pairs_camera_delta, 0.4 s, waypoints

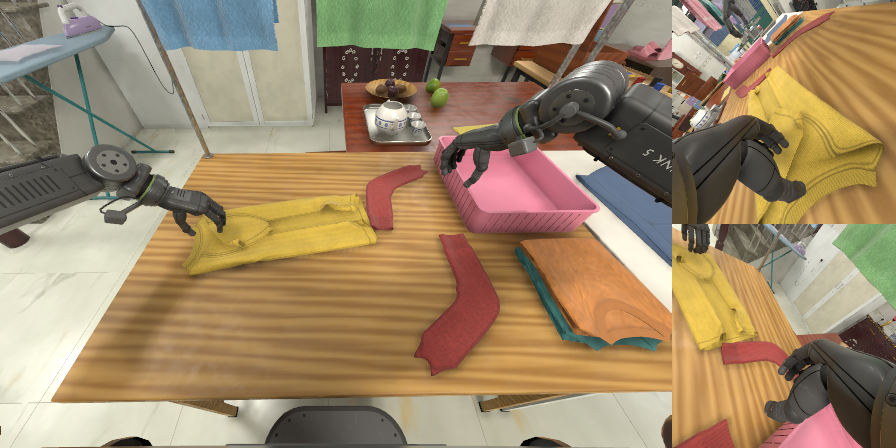R 241 -96 486, 0 66 75, -57 -62 54, 36, tips 13 15 104, 18 63 105, 4 64 105, -11 64 102, -23 66 92. L -301 13 565, 0 67 74, -97 18 -16, 47, tips 13 -10 105, 18 -69 106, 3 -69 105, -10 -70 102, -23 -71 92. Base. Head 0 48. Camera 1249, 0 -67 -75

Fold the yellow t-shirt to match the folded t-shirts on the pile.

R: position x=+7 y=+1 z=-2 rotation rx=-0.1 ry=+0.1 rz=+0.4 grip=+1 thumb thumb_x=+0 thumb_y=+0 thumb_z=+0 index index_x=+0 index_y=+0 index_z=+0 middle middle_x=-1 middle_y=+0 middle_z=+0 little little_x=+0 little_y=+0 little_z=+0 | L: position x=+0 y=+18 z=+19 rotation rx=+0.3 ry=+1.1 rz=+2.1 grip=-1 thumb thumb_x=+0 thumb_y=+0 thumb_z=+0 index index_x=+0 index_y=+0 index_z=+0 middle middle_x=+0 middle_y=+0 middle_z=+0 ring ring_x=+0 ring_y=+0 ring_z=+0 little little_x=+0 little_y=+0 little_z=+0 | base forward=+0 left=+0 turn_left=+0.0
